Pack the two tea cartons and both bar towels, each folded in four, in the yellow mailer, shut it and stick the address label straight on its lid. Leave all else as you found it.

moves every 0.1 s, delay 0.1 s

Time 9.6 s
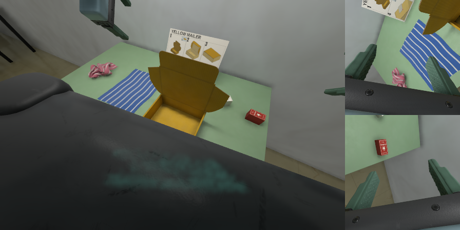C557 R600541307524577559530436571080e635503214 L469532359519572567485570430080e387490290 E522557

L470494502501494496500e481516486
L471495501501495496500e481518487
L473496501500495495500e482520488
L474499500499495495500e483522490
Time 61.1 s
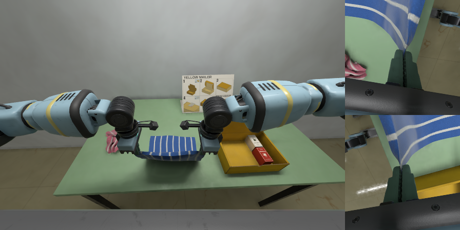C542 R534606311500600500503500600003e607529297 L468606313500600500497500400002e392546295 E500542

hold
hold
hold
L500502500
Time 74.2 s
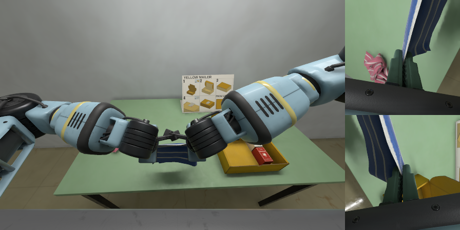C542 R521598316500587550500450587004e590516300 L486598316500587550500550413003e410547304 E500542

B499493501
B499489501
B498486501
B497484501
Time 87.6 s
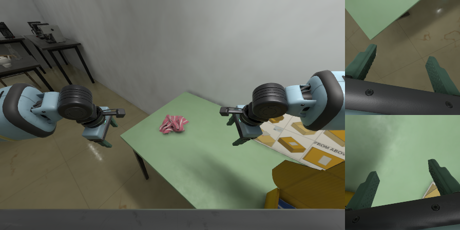C542 R566595326500597526500474597080e631522274 L441595326500597526499526403080e373543275 E500542

B553517500
B547515499
B540513499
B532511500
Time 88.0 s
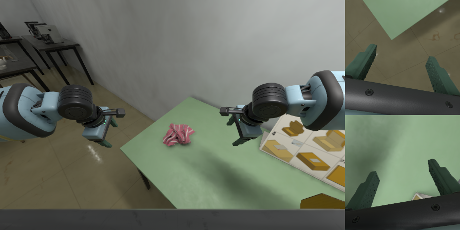C542 R566595326500597526500474597080e631522273 L441595326500597526499526403080e373543275 E500542

B523508500
B514505500
hold
hold
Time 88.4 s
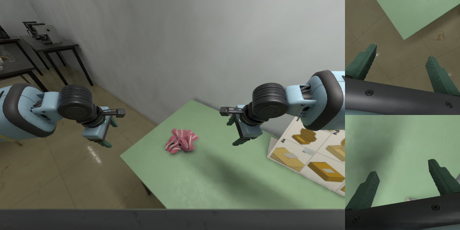C542 R566595326500597526500474597080e631522273 L441595326500597526499526403080e373543275 E500542

R499502500500502500471 B500500500
R492518515497510501500
R483535532494519503500
R480543537493523503500
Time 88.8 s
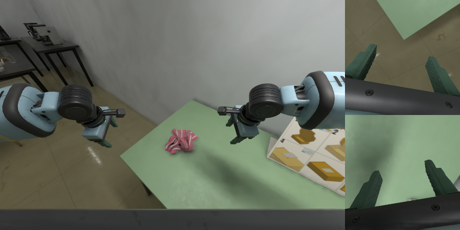C542 R565598330501597525506475597063e628523279 L441594327499596526499526404080e373543276 E500542

R480542536494524503500e462518538
R480541535495524503500e460522534
R480541536495524504500e460527531
R479542537494524504500
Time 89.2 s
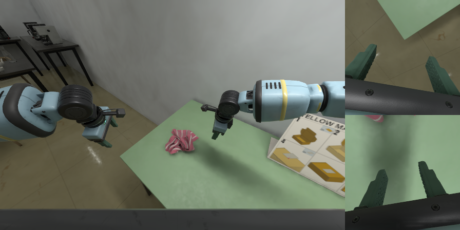C542 R556617345504599514541486590051e611531295 L441595327499597526499526403080e373543276 E500542

R480543536494523503500
R481536533495521503500
R484532528496519503500
R487526522497515502500
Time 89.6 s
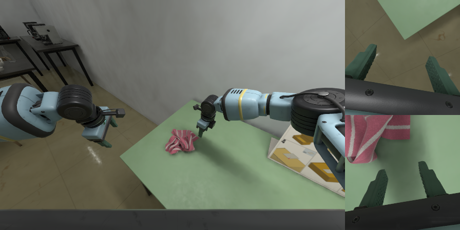C542 R548634359502600503570497572051e593546305 L441594326500597526499526403080e373543275 E500542

R493514512
R498503504500502500500
R501499501
hold
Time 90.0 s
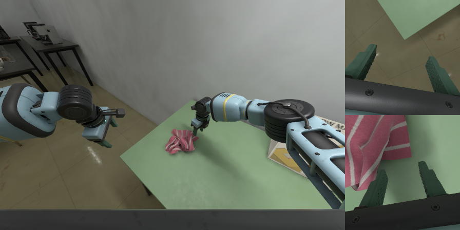C542 R544641365500600500579500562051e583554307 L441594326500597526499526403080e373543275 E500542

hold
hold
hold
hold
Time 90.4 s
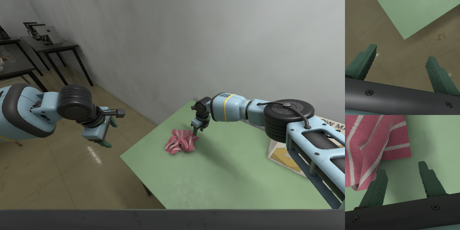C542 R544641366500600500579500562051e583554307 L441595326500597526499526403080e373543275 E500542

R500501501
hold
hold
hold
R500519504500501500487
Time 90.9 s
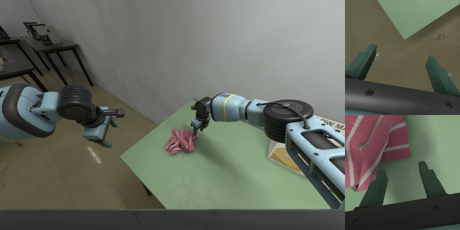C542 R544641366500600500579500562051e583555307 L441595326500597526499526403080e373543275 E500542

R500537507500502500500e478527499
R499537505e478526498
R500522504e486517497
R500516501e491513497
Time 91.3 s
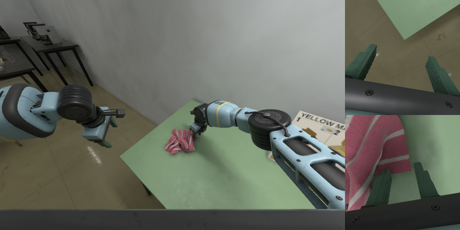C542 R544654368500600500580500560038e576563306 L441595326500597526499526403080e373543275 E500542

R500514499e493510498
R500509499e496506498
hold
hold
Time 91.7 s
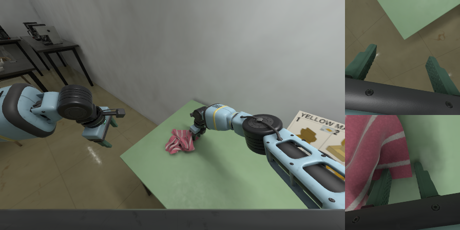C542 R544658368500600500580500560038e573568306 L441595327500597526499526403080e373543276 E500542

hold
R500503500500500500488
R500503500500499500475
hold
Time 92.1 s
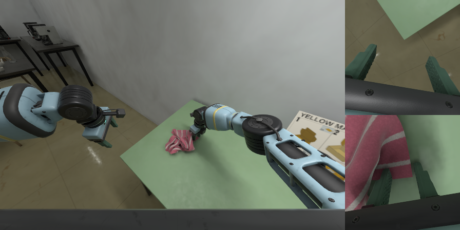C542 R544658368500600500580501560030e573568306 L441595327500597526499526403080e373543276 E500542

R501503501501500499490
R502503501501500499494
R502503500500500500494
hold
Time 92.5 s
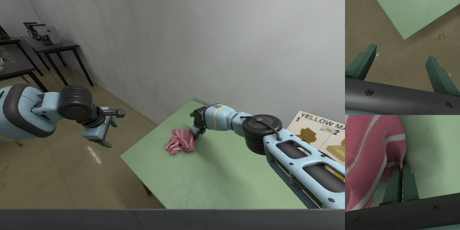C542 R544658369500600500579500561004e573568306 L441595327500597526499526403080e373543276 E500542

R501503499500501499495
hold
R501501500
R502492498
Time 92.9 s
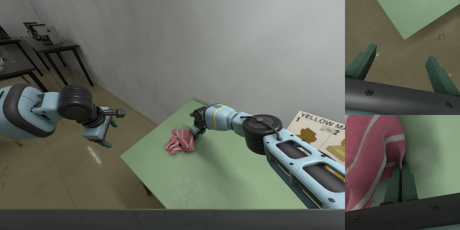C542 R544658368500600500580500560003e573568306 L441595327500597526499526403080e373543276 E500542

R504483495
R509481488
R514487479
R518492474e537479495
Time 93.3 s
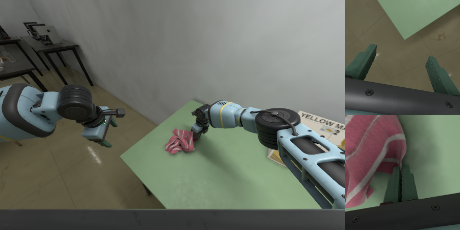C542 R547652364501600500580499560003e580562306 L441594327500597526499526403080e373543276 E500542

R519493473e535480493
R520493472e534483491
R520493472e532485489
R520494472e530486488
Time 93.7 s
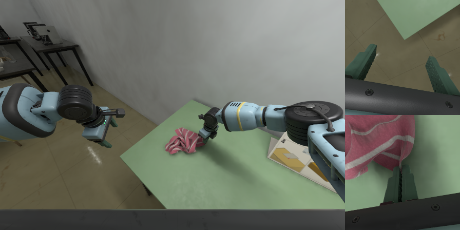C542 R554649354500600500580499560003e596553303 L441595326500597526499526403080e373543275 E500542

R519494472
R520494472
R518494474
R511497483
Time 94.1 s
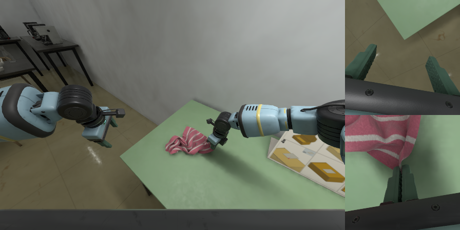C542 R562646342500600500580499560003e609548297 L441595326500597526499526403080e373543275 E500542

hold
hold
hold
R500500500
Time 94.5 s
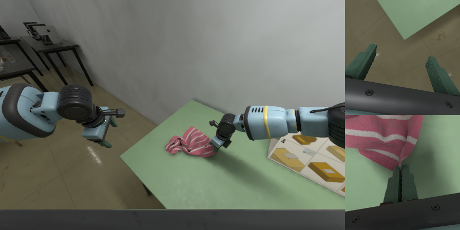C542 R565645337501600500580500560003e613546295 L441595326500597526499526403080e373543275 E500542

hold
hold
R500500501
R499500501500499500500 B500500498
R497500501 B500500496
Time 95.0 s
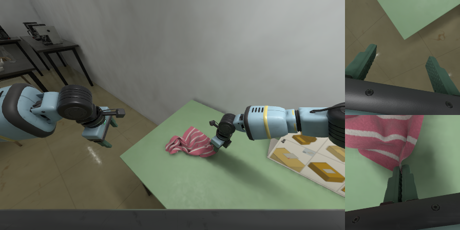C542 R565645337501600500580500560003e613546295 L441595326500597526499526403080e373543276 E500542

R496500502 B500500495
R495500502500499500500 B501500494
R494500503500498500500 B501501493
R494501504500498500500 B501501492
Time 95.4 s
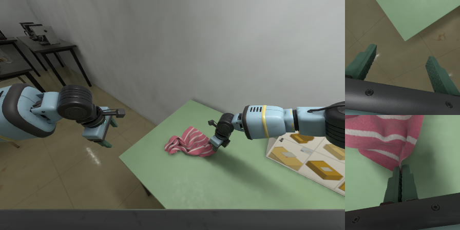C542 R564645338500600500579500561003e612547296 L441594326500597526499526403080e373543276 E500542

R493500503500498500500 B501501490
R491500503500498500500 B501500489
R491500504500498500500 B501500488
R490500504500497500500 B501500487
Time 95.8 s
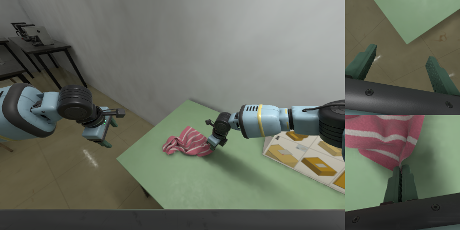C542 R560645340500600500577500564003e609547297 L441595326500597526499526403080e373543276 E500542

R489500504500497500500 B501501485
R487500504500497500500 B501501484
R487500505500497500500 B501501484
R486500505500497500500 B501501483
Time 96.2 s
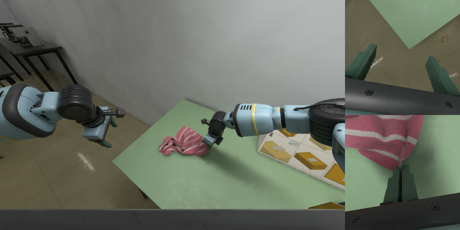C542 R556645341500600500574500567003e606548299 L441595326500597526499526403080e373543276 E500542

R486500505501496500500 B501501482
R484500505501496500500 B502501480
R484500505500496500500 B502501480
R483501505500496500500 B502501479
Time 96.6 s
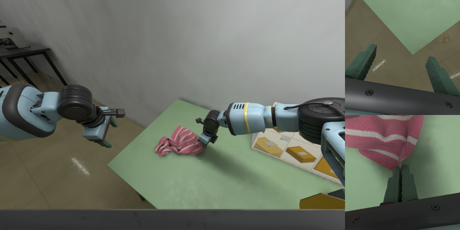C542 R549645344500600500570500571003e600549302 L441594326500597526499526403080e373543276 E500542

R483501505500496500500 B502501479
R482500504500495500500 B501501478
R481499504500495500500 B501501477
R481500504500496500500 B502501476
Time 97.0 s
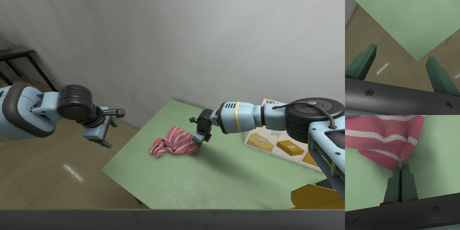C542 R542645346500600500565500576003e594551304 L441595326500597526499526403080e373543275 E500542

R481500504500496500500 B502501476
R481500504500495500500e482500505 B502501476
R480500503500495500500 B502501476
R479500502501495500500 B502501476
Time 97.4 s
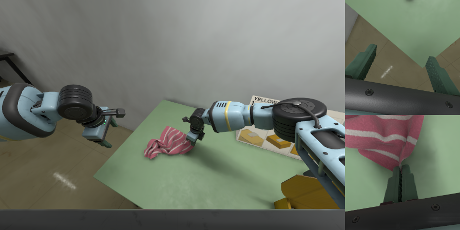C542 R534645347500600500561500579003e588552306 L441595326500597526499526403080e373543277 E500542

R479501502500495500500 B502501476
R480500502500495500500 B502501475
R480499502500495500500 B502502475
R480500501500495500500 B502502475
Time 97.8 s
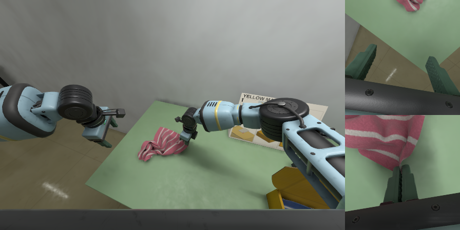C542 R525645348500600500554500584003e580554307 L441595326500597526499526403080e373543277 E500542

R479500501500495500500 B502501476
R480500501501495500500 B502501476
R481500500501496500500e481500501 B502501476
R481500499500496500500 B502501476
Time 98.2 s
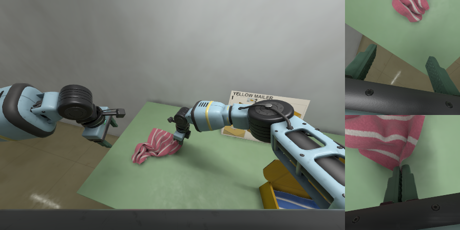C542 R516645349500600500548500588003e573556308 L441595326500597526499526403080e373543277 E500542

R480499500500495500500 B502501477
R481501499500495500500 B501501478
R482501499500496500500 B501501479
R483500498500496500500 B502501479
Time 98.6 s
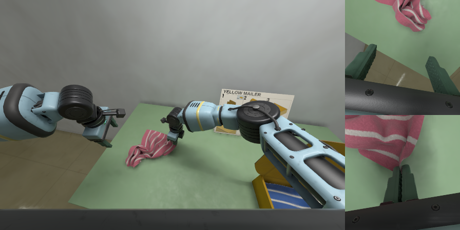C542 R507645349500600500541500591003e564557308 L441595327500597526499526403080e373543276 E500542

R483499498500496500500 B502501479
R483500499500496500500 B502501480
R484500498500496500500 B501501481
R486500497501496500500 B501501482
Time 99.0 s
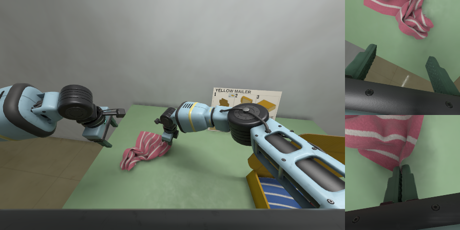C542 R499645348500600500535500594003e557559308 L441595327500597526499526403080e373543276 E500542

R487500497501497500500 B501501483
R487500498500497500500 B502501484
R487501498500497500500 B502501485
R488500498500497500500 B501500486
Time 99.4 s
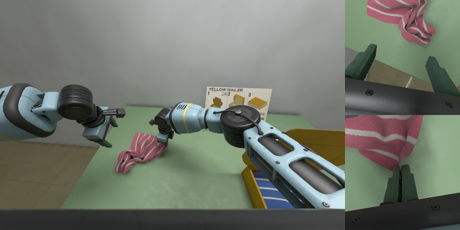C542 R494645347500600501531500595003e552560307 L441595327499597526499526403080e373543277 E500542

R490500498500498500500e488499498 B501500487
R491499498500498500500e489498498 B501501488
R492499499500498500500 B501501490
R492501498500498500500 B500500491
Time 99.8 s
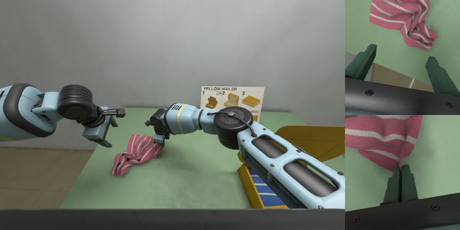C542 R488645346500600500526500596003e547560306 L441595327499597526499526403080e373543276 E500542

R493500498 B500500492
R496500498500499500500 B500500493
R496500499500499500500 B501500495
R496500500500499500500 B501501496
